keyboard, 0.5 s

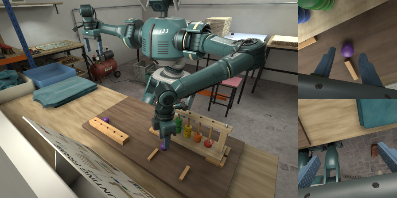R -330 248 968, 0 100 0, -79 0 61, 110. L 47 469 449, 0 100 1, 26 1 -97, 45. Base. Camera 530, -1 52 85, 100 3 0

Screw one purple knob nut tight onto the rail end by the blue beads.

L> f18
